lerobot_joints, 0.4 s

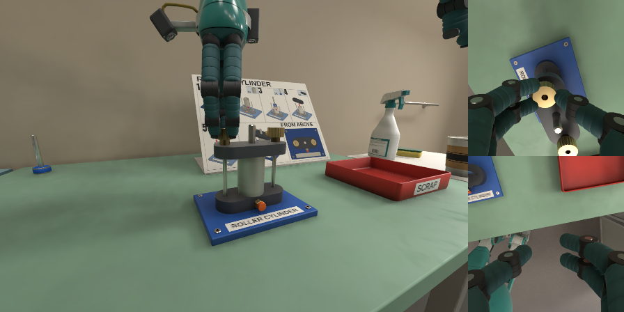R joints 125 86 -68 116 119 -103 138, 400 -239 237, 1 1 -100, 26 -96 -1, 29, tips 0 -24 146, 12 22 146, -12 22 146. L joints 136 48 -92 106 -66 78 83, 426 21 130, 0 1 -100, 100 1 0, 15, tips 0 17 144, 12 -14 146, -12 -15 145. Torso joints 410. Base. Head 1 13. Camera 193 3 141, 97 2 -22, 2 -100 0
{"right_j1.pos": 124.9, "right_j2.pos": 86.1, "right_j3.pos": -67.6, "right_j4.pos": 116.3, "right_j5.pos": 119.0, "right_j6.pos": -103.2, "right_j7.pos": 137.9, "right_grip.pos": 23, "right_thumb_x.pos": 0.0, "right_thumb_y.pos": -23.6, "right_thumb_z.pos": 145.6, "right_index_x.pos": 11.5, "right_index_y.pos": 22.3, "right_index_z.pos": 146.4, "right_middle_x.pos": -11.5, "right_middle_y.pos": 22.3, "right_middle_z.pos": 146.4, "left_j1.pos": 135.7, "left_j2.pos": 48.4, "left_j3.pos": -92.3, "left_j4.pos": 106.4, "left_j5.pos": -65.8, "left_j6.pos": 78.4, "left_j7.pos": 82.8, "left_grip.pos": 12, "left_thumb_x.pos": 0.0, "left_thumb_y.pos": 17.2, "left_thumb_z.pos": 144.0, "left_index_x.pos": 11.5, "left_index_y.pos": -14.2, "left_index_z.pos": 145.6, "left_middle_x.pos": -11.5, "left_middle_y.pos": -14.8, "left_middle_z.pos": 145.5, "t1.pos": 410.0, "forward.pos": 0.0, "left.pos": 0.0, "turn_left.pos": 0.0, "pan.pos": 1.4, "tilt.pos": 12.8}

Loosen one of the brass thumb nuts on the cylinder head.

{"right_j1.pos": 125.3, "right_j2.pos": 86.2, "right_j3.pos": -67.4, "right_j4.pos": 116.3, "right_j5.pos": 119.2, "right_j6.pos": -103.4, "right_j7.pos": 137.9, "right_grip.pos": 23, "right_thumb_x.pos": 0.0, "right_thumb_y.pos": -23.5, "right_thumb_z.pos": 145.6, "right_index_x.pos": 11.5, "right_index_y.pos": 22.1, "right_index_z.pos": 146.0, "right_middle_x.pos": -11.5, "right_middle_y.pos": 22.1, "right_middle_z.pos": 146.0, "left_j1.pos": 142.2, "left_j2.pos": 47.9, "left_j3.pos": -100.0, "left_j4.pos": 106.0, "left_j5.pos": -60.8, "left_j6.pos": 73.4, "left_j7.pos": 132.2, "left_grip.pos": 0, "left_thumb_x.pos": 0.0, "left_thumb_y.pos": -0.9, "left_thumb_z.pos": 136.1, "left_index_x.pos": 11.5, "left_index_y.pos": -1.2, "left_index_z.pos": 140.1, "left_middle_x.pos": -11.5, "left_middle_y.pos": -1.3, "left_middle_z.pos": 140.1, "t1.pos": 408.4, "forward.pos": 0.0, "left.pos": -0.1, "turn_left.pos": 0.0, "pan.pos": 1.4, "tilt.pos": 12.8}
